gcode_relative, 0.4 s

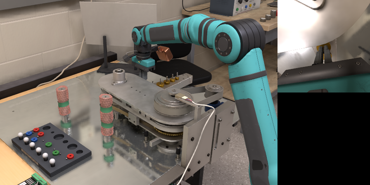R 280 -783 104, 0 0 -100, 43 -90 0, 5. Base. Camera 638 534 730, -22 -87 -45, -97 25 0

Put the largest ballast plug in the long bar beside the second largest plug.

G91 G1 X-0.2 Y-0.4 Z-9.9 A0.0 B0.0 C0.0 S0.3
